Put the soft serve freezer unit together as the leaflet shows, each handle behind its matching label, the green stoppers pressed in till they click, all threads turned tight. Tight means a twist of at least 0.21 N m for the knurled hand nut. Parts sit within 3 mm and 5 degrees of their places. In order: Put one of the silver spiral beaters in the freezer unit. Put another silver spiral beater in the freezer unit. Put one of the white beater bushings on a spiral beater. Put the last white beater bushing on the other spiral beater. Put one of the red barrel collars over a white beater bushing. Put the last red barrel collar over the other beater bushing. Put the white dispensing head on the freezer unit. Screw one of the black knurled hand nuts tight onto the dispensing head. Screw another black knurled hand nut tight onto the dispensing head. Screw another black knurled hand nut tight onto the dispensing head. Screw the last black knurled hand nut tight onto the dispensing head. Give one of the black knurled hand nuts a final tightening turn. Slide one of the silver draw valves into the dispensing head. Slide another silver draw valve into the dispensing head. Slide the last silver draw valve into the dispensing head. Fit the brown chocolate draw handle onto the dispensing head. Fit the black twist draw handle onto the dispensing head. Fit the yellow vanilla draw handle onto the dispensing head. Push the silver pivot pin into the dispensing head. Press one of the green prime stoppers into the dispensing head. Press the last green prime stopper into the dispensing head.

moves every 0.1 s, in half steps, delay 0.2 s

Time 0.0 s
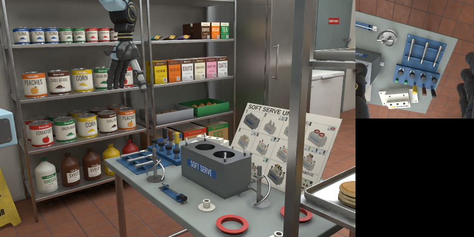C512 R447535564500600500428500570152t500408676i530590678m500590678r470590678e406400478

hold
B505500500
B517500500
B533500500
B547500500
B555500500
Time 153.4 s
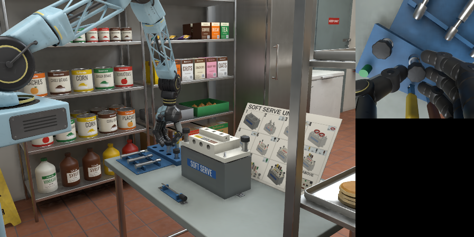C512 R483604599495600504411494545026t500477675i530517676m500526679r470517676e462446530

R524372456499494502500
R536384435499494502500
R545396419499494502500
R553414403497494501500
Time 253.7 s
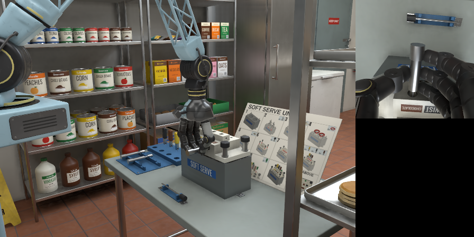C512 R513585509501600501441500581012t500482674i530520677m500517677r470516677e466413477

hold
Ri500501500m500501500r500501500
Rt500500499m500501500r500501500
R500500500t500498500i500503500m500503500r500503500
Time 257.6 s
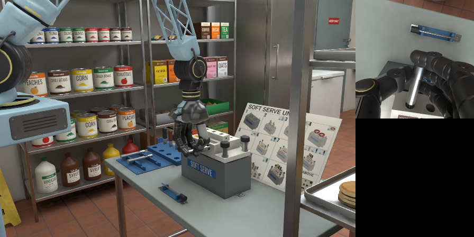C512 R508585503501600501431500573015t500486674i530502672m500525678r470518678e465411473

R512498507
R512500507
R513498510
R500500500
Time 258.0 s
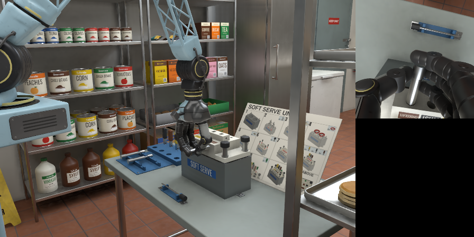C512 R509584504500600501431500573015t500486674i530502672m500525678r470518678e466412473

Rt500523488m500481494r500483493
hold
hold
hold
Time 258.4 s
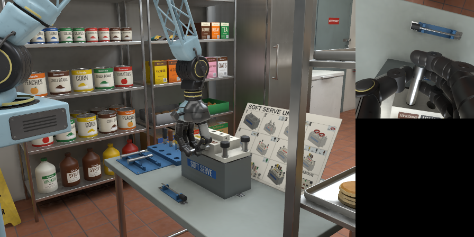C512 R509585504501600501431500573015t500486674i530502672m500525679r470518678e466412473

hold
R497500497502500494500
R492502493505500493500
R491502495504502495500
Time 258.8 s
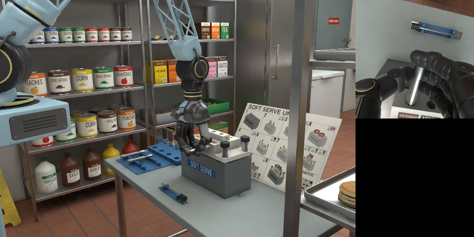C512 R509585504501600501431500573015t500487674i530502672m500526679r470518678e466412473

hold
hold
hold
R504498501
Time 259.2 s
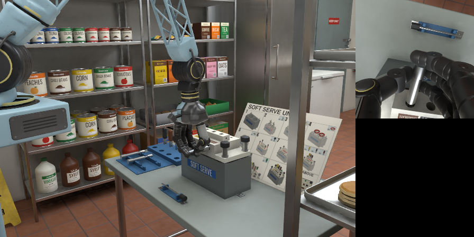C512 R508585504504600503431500573015t500487674i530502672m500526679r470518678e465411473

R507498503500500500500
R509498505
R507498503
R504496501497500501500
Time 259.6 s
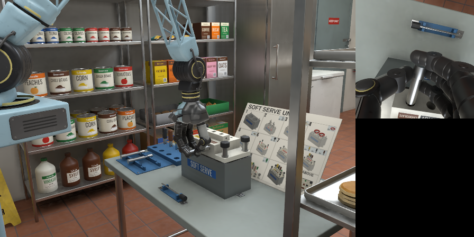C512 R509585504504600503431500573015t500487674i530502672m500526679r470518678e465411473

R500500500500500500500
hold
hold
hold
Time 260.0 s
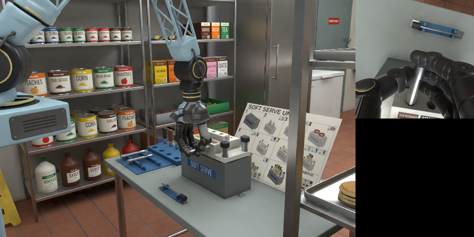C512 R509585504503600503431500572015t500487674i530502672m500526679r470518678e466412473

hold
R502500501
hold
R504498501497502501500
R504496501497502503500
hold
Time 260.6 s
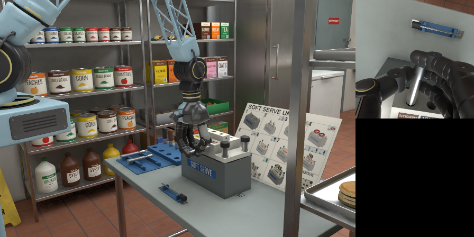C512 R509585504503600503431500572015t500487674i530502672m500526679r470518678e466412473

R504498501499500502500
hold
hold
R504498501500502500500
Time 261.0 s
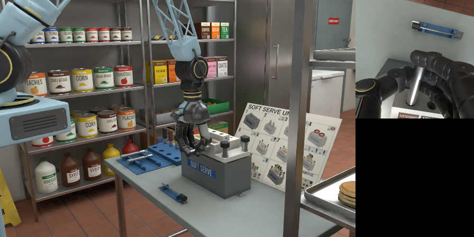C512 R509585504502600501431500572015t500487674i530502672m500526679r470519678e466412473

R505498504
R505496504501502498500
R508496507m500479493r500482493
R513496510
R517498511
R500500500500500500500
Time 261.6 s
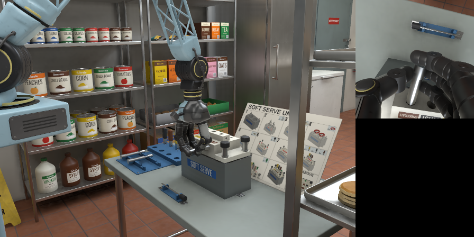C512 R509585505502600501431500573015t500487674i530502672m500526679r470519679e466412473

hold
hold
hold
R502498501
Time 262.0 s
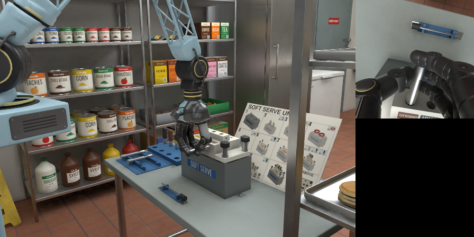C512 R509585505501600501431500572015t500488673i530502672m500526679r470519679e466412473

hold
R500498500501502498500
R494498498504504495500
R491500496504506495500
R491500495
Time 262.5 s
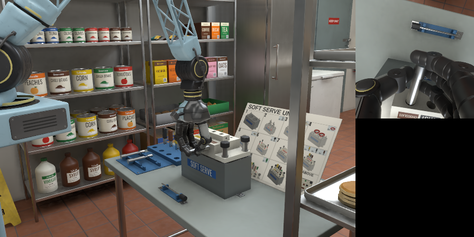C512 R509585505502600501431500573015t500488673i530502672m500526679r470519679e466412474

hold
hold
hold
R504498501
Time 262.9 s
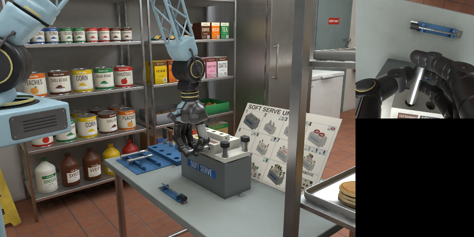C512 R508585504504600502433501574015t500488673i530502672m500526679r470519679e465411474

R509500504
R509500504
R506498502499500502500
R500500500500500500500
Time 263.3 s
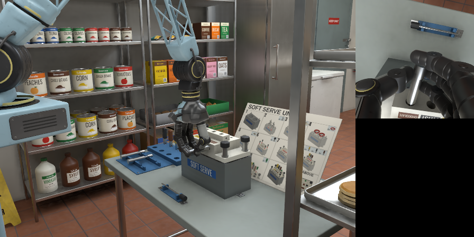C512 R509585505503600502433501574015t500488673i530502672m500526679r470519679e465411474

hold
hold
hold
hold
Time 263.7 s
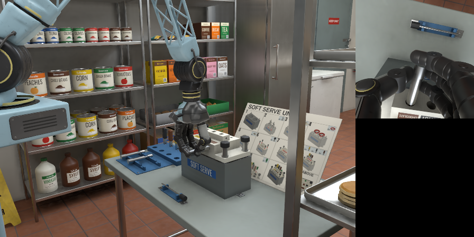C512 R509585505503600502432501573015t500488673i530502672m500526679r470519679e465412474

hold
R502498501499502502500
R504496501499502504500
hold
R504496501497502501500
hold
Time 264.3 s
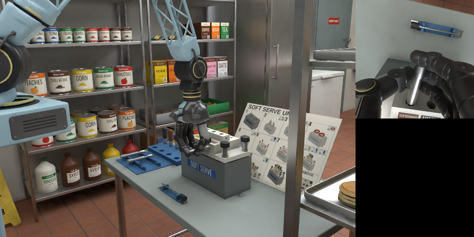C512 R509585505502600502432500574015t500488673i530502672m500526679r470519679e466412473

hold
hold
hold
R506498502502500501500
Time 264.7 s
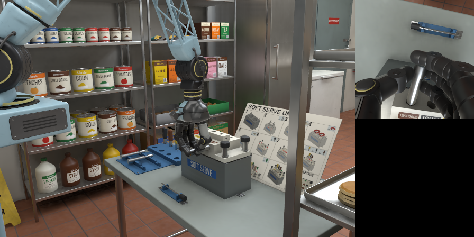C512 R509585505501600500433501574015t500488673i530502672m500526679r470519679e466412474

R507496505
R510496506
R515498510
R518498514
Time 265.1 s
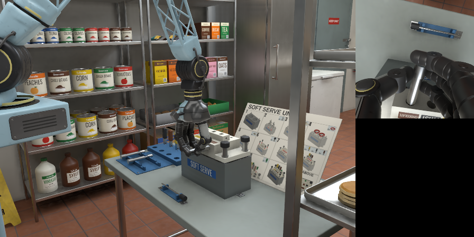C512 R509584505501600501432500573015t500488673i530502672m500526679r470519679e466412473

R500500500
hold
hold
hold
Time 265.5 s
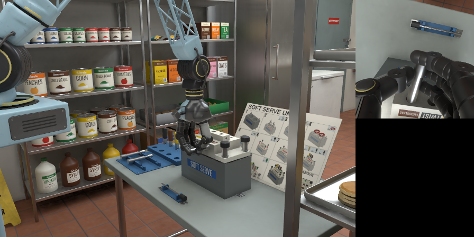C512 R510584505501600501432500573015t500488673i530501672m500526679r470519679e466412473

hold
hold
Rt500512494m500488496r500490496
Rt500501500m500499500r500499500
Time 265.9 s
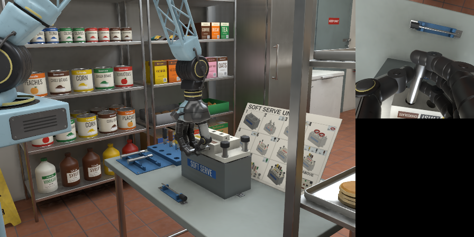C512 R509585505501600501432500573015t500488673i530502672m500527679r470519679e466412473

R500498500t500499500i500501500m500501500r500501500
hold
R500498500t500499499i500502500r500500499
Ri500502500m500500499r500500499
Rt500496500i500506501m500504500r500504500
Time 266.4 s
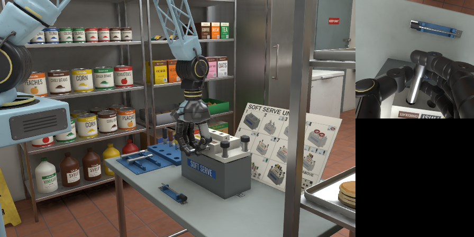C512 R509584505501600501432500574020t500486674i530502672m500529680r470521679e466412473

Rt500489501i500515503m500505499r500506499
Rt500489502i500518504m500503499r500504499
Ri500515504m500499499r500501500
Ri500509503m500497499
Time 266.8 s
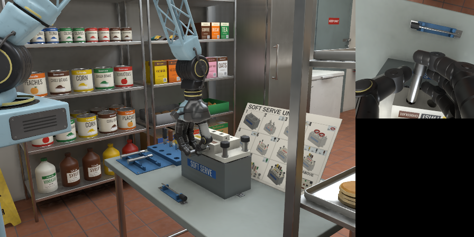C512 R510584505501600501433500574026t500482674i530508673m500531679r470524679e466412473

Rt500497501m500496500
R499502497501500498500i500502501m500496500
R495506492503502493500m500497500
R493506491506502490500t500502501i500498501m500498500r500496500
